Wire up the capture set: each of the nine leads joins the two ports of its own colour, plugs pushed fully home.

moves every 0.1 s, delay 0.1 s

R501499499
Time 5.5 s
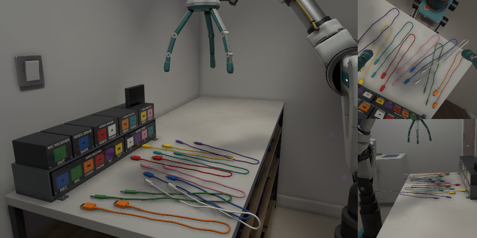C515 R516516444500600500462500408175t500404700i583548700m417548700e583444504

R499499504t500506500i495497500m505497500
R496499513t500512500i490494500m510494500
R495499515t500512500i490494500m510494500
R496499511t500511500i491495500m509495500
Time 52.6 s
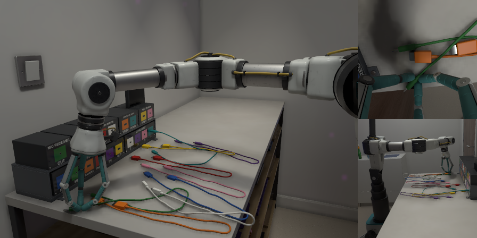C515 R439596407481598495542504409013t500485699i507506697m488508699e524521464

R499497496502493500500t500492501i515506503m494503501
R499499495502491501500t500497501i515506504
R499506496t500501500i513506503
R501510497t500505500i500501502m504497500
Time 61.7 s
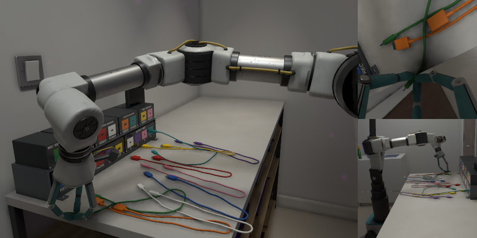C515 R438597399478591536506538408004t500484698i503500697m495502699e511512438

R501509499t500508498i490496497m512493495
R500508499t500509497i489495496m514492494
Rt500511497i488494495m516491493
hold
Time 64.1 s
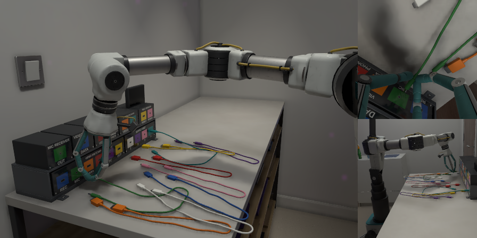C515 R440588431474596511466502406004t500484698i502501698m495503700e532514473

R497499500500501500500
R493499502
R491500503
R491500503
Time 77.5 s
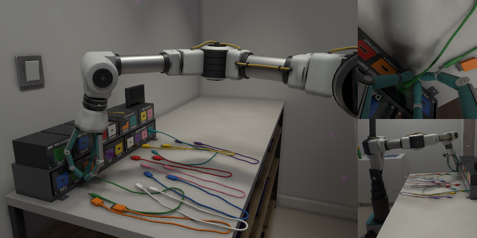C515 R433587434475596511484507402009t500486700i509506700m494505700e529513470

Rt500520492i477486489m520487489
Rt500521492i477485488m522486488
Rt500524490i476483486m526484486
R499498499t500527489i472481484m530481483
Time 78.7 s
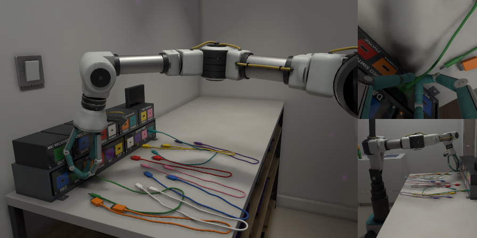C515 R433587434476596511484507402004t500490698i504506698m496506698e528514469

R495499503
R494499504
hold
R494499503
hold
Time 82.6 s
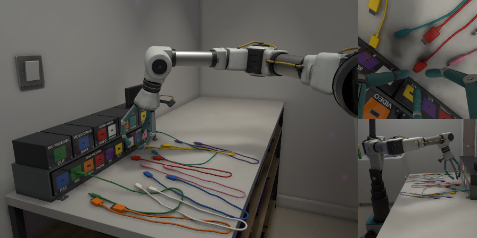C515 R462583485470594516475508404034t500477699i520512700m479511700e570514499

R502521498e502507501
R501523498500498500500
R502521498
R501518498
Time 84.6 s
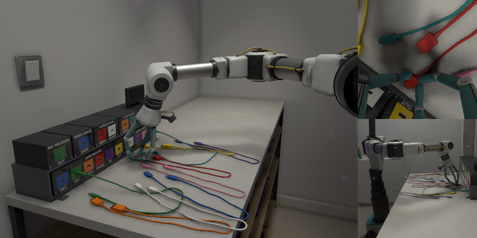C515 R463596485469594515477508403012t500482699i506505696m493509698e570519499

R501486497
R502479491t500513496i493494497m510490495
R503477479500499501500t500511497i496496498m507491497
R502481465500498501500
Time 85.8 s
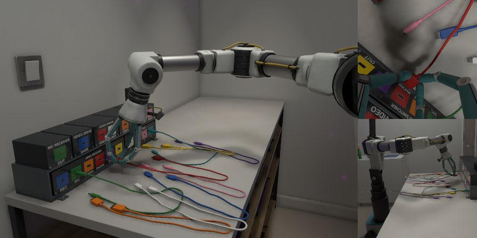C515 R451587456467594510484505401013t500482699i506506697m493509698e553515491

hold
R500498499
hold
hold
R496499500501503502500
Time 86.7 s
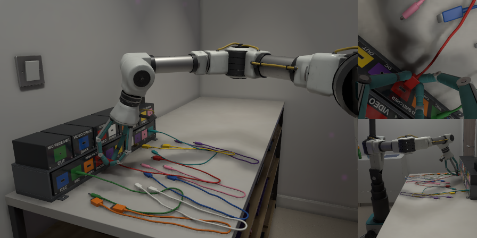C515 R446587457465593512480505402013t500482699i506506697m493509698e550515489

R495499502
R496499501
R496499500
R497497500
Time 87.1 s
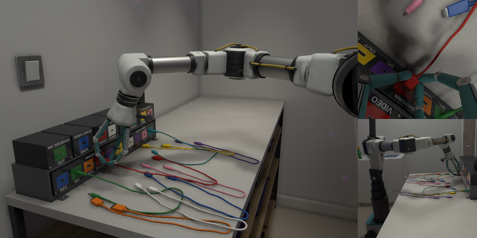C515 R444588458465593512479505402013t500482699i507506697m493509698e549515489

R497496500i493495497m508490496
R497496500t500513496i491493496m509489495
R497496500t500515495i489492495m511488494
R497496500i488492495
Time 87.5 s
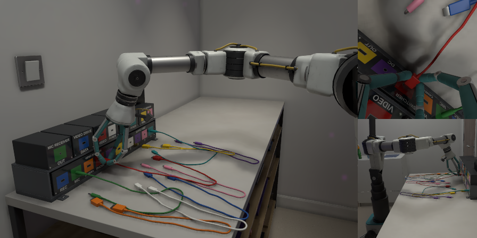C515 R444587458465593512479505402013t500482699i507506697m494509698e549515488

R497496500
hold
hold
R496497500500502500500t500518494i484490493m514485492
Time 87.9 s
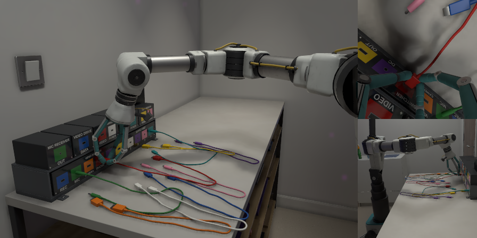C515 R444587458466593512479505402012t500483699i507506697m494509698e548515488

R494497500t500521493i480488491m518483490
R492497501500503499500t500522492i480488490
R492496501500503499500i479487490
R491496502500503499500m517482490
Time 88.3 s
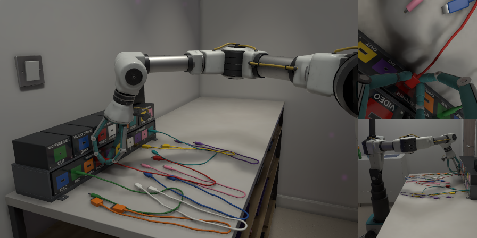C515 R443587458468594513477505403012t500483698i507506697m495510697e546515487

R491496502500503500500i480488490
R490496502500503500500
R489496503500503500500i480487490m517482489
R490497502499503499500
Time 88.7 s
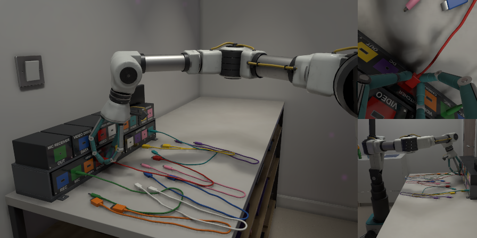C515 R442587459470595513473505404012t500483699i508506696m497510697e545514486

R490496501i479488491m515483491
R490497501m514483491
hold
hold
hold
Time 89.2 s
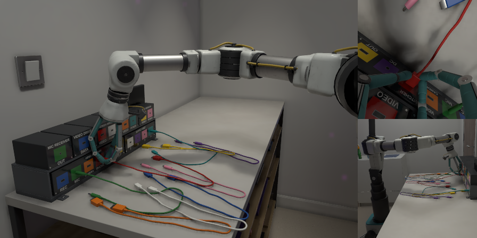C515 R441586459471595513472505404014t500482699i511505697m503510695e543515484

R496497499500501500500t500512497i488494496m505491497
R500497497t500501500i499500500m499500500
R502497496t500499500i501501500
R504495496t500499499m498501500
R506492495t500499499i502502500m498501500
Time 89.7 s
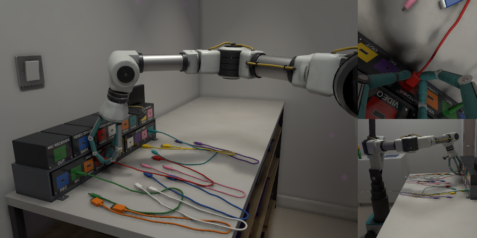C515 R441586458471595513471505405017t500479699i512505697m502511696e544514485

R508488496t500499499m498501500
R515487500
R522489508t500500501i503503502m484498504
R528492523501499500500t500502501m484498504e530496520
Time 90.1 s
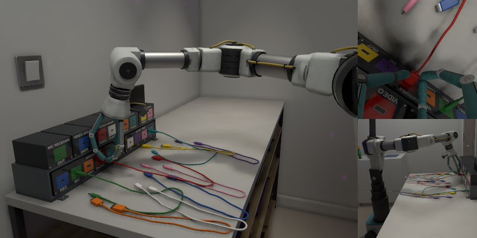C515 R443583458471595513471505404019t500478698i513507697m500511696e545513486

R531494537501498501500e539497524
R532496550502498501500i498499500m500498500
R533498556502497502500t500501500i501500500m499500500
R531499559503497502500t500501500
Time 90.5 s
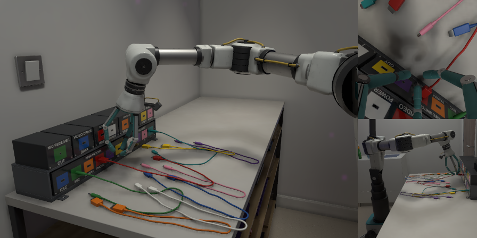C515 R454581471470594514472506404023t500480699i515509699m486509699e561512496

R530499561503497502500
R527499562503497502500
R525499562503497502500
R520500560503497502500
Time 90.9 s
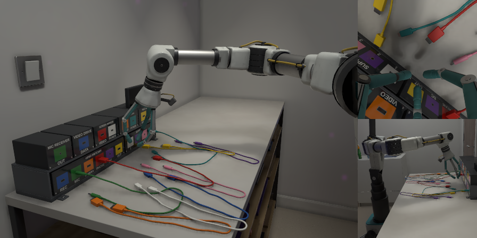C515 R464581493467593516476508403025t500481699i516509699m484509699e577514502

R515501555
R509504544e514504503
R504507532e508504502
R501505518501500501500e504503501
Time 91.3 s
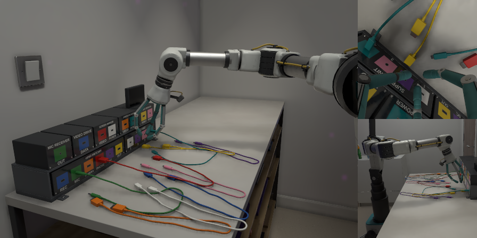C515 R469583511465592517478509403025t500481699i516509699m484509699e584516503

Re502503501
hold
hold
hold
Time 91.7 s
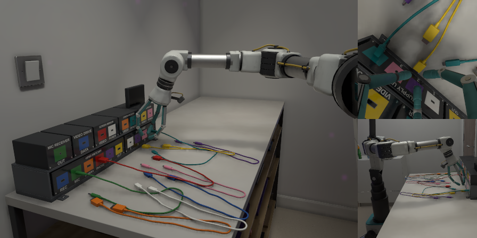C515 R469584515464592517478510403025t500481699i516509699m484509699e584516503

hold
R500504500499496498500t500496500i504503500m496502500
R500510501498493496500
R500518501498491496500
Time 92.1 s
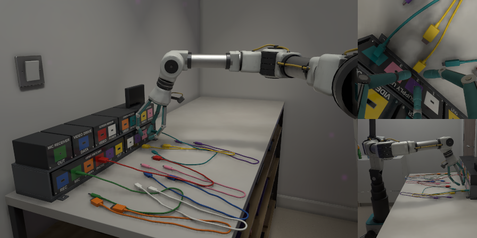C515 R469585515465593515482509402031t500478699i519511699m481511699e583517503

R500521501498493497500
R500520500499495498500
R500517499
R500514498
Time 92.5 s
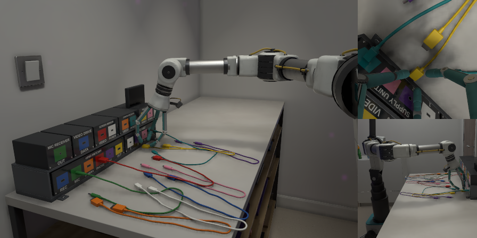C515 R468593515468594511489508401033t500477699i520512699m480511700e581520503

R501511499t500502500i498499500m503499500
R501508499t500504500i496498500m504498500
R501507499t500504500m504498500
R500507499t500504500i499499502m504497500
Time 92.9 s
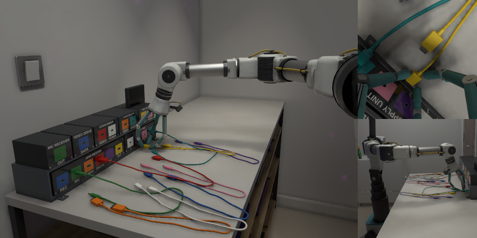C515 R469595515467594511489508401024t500481699i513509697m484510699e581521503

R500507500t500504500i500499502m504497500
Rt500499500m500499500
R500505500t500505498i501499501m506496497
Rt500511496i495496499m514491494
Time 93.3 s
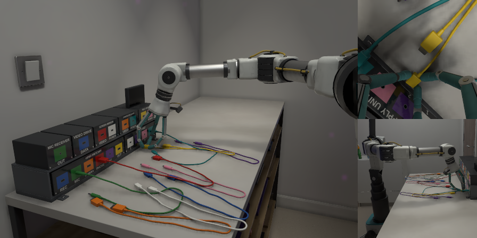C515 R469596515467594511489508401020t500481700i510507696m485509700e581521503

Rt500517495i490493497m519488492
Rm516488494
Rt500515495i490492497m511487495
Rm509486495
hold
R502501499
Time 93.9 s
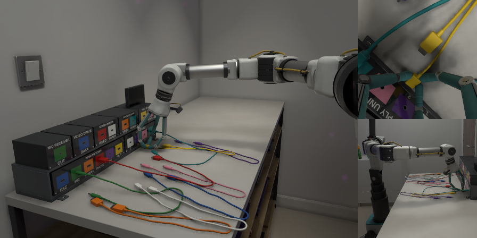C515 R469596515468594511489508401014t500483699i508506695m491509698e581521503

R506498498i491491498m509485495
R509494497
R510491496i494491497
R508487494t500514496i493493497m514491494
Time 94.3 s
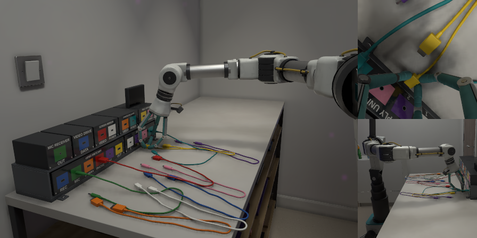C515 R470596514468594511489508401014t500482699i506506697m489507699e584521504

R505483491t500512497i496495498m511493496
R504482482500501500500
R504483471500502501500
R502487459500503501500t500511497
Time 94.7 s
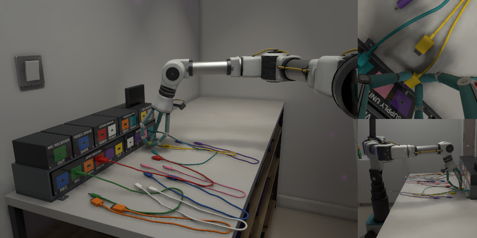C515 R472591511467594511488508401014t500483699i507507697m491509698e585519504

R498490450500505502500e493492498
R490493445501506503500
R484494444501506503500
R479496449500505503500
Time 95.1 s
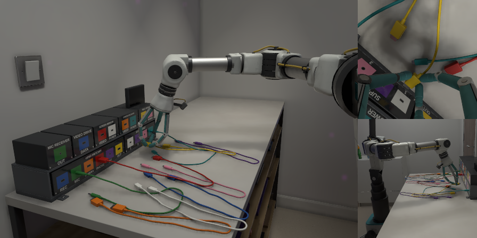C515 R470588495465593514482508402014t500482699i507507697m491509698e582516503

R475497458500504502500
R476499469
R478500480
R484501489
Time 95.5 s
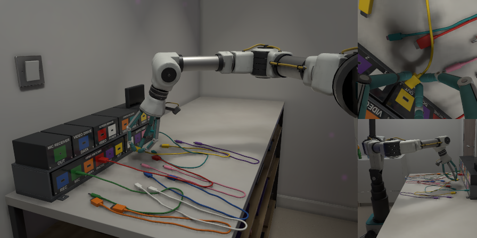C515 R462587482464592516478508403014t500482699i508507697m491509698e571516500

R491500495
hold
hold
hold
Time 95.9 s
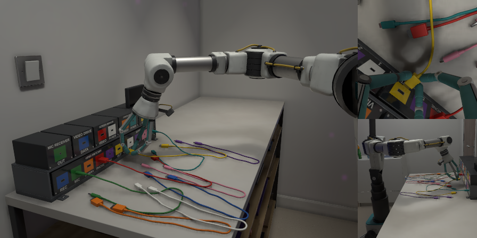C515 R459588480464592515478508403014t500482699i508507697m491509698e569516499

R496498501500498500500
R492497502500497499500
R490497503500497499500
R491498503
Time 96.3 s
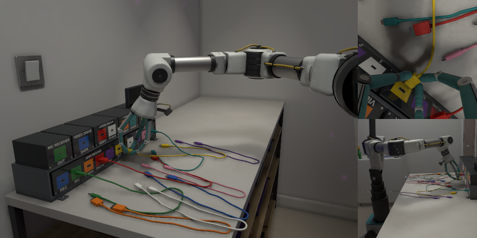C515 R457587481465592514480508402014t500482699i508507697m491509698e567516498

R493498502
R494498501
R495498501
R496499501
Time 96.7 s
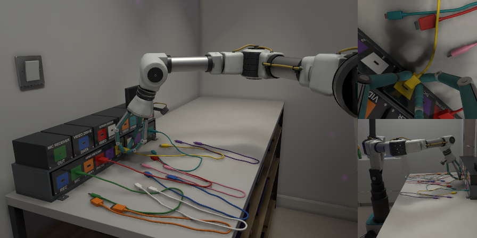C515 R455587482465592514481508402014t500482699i508507697m491509698e566516498

R497498500
R497497500t500512497i492494497m508490496
R498496500t500514496i489493496m509488495
R498495500t500515495i487492495m511487494
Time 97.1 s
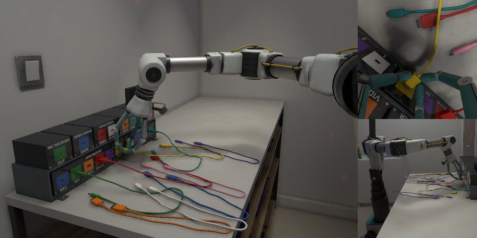C515 R454587482465593514481508402014t500483699i509507697m492509698e565516497

Rt500516495m512487494
R497496500
Ri487491494m512486494
hold
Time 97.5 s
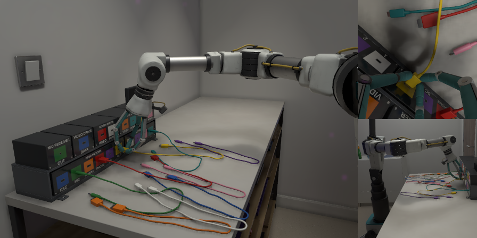C515 R454587482465593514481508402014t500483699i509507697m492510698e565516497

hold
R496497500500501500500t500520493i480488491m517482490
R494497500500503499500t500522492i478487490m519481489
R492496500499504498500
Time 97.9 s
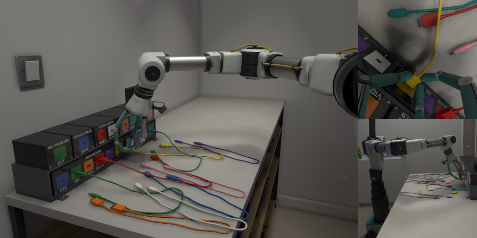C515 R453587482466593514480507402014t500483699i508507697m493510698e564516497

R491496501499504498500
R491496502499504499500
R490496502500504499500
R489496502500504499500
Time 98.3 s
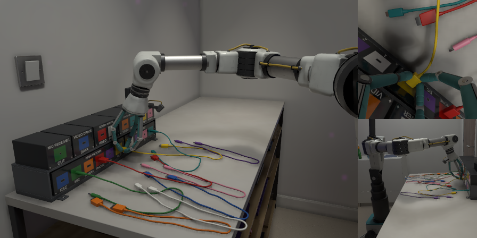C515 R452586483469594514476507403013t500484699i508507697m494510698e561516496

R490496501500504498500m515480490
hold
Ri478487490m516482490
hold
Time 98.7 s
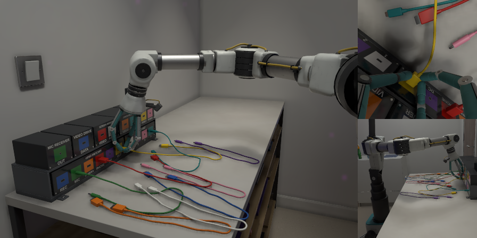C515 R452586483472595515473507404013t500483699i510506697m498510697e558515494

hold
R496497499t500511497i488493496m507491496
R501497497t500499500i499500500m499500500
R503497497i500501500m498500500
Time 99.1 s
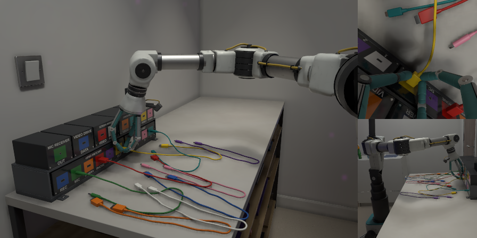C515 R452586483472595515473507404015t500482699i511506697m500510697e558515494

R504495496t500499499i501501500m497501500
R506492495t500499499i502502500m497501500
R508488494t500501500i500501500m499500500e505494502
R514487492500501500500m499500500e509493504
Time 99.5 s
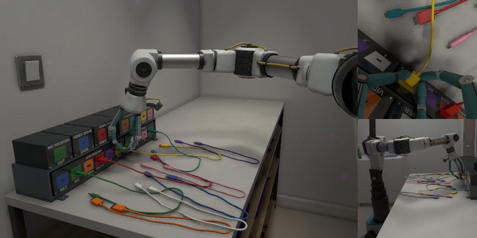C515 R453585482472595515473507404019t500480699i512507697m497512697e559515495

R520489489500502501500i501500500m494500501e513495506
R529492482501505502500t500501500i503501501m490499502e521494509
R535495476503507503500i504501502m490499502e522495509
R538497471504509504500m493499501
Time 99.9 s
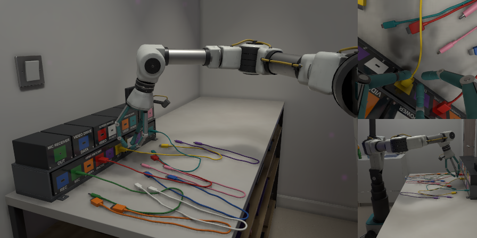C515 R461582477470594517468507406022t500481699i514508698m488510699e565511497

R536499470504509504500i502501501m496499501
R527504475
R516509482501504501500
R508508490
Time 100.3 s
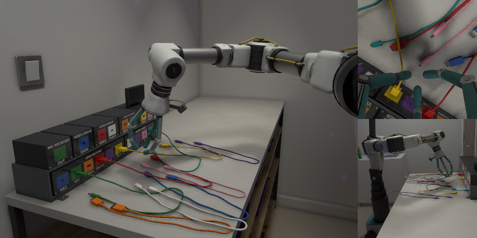C515 R471583469468592523460509409025t500481699i516509699m484510700e569511499

hold
hold
hold
hold
R502499497497500495500
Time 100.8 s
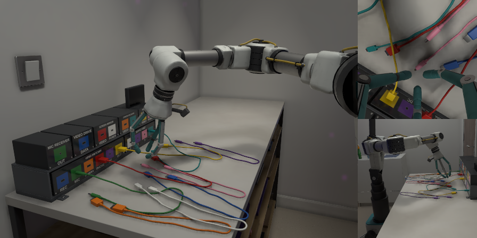C515 R472584468469592523459509409025t500481699i516509699m484510700e569512499

R504500495493500490500
R506503494490500486500
R507507493488499485500
R506511494490499487500
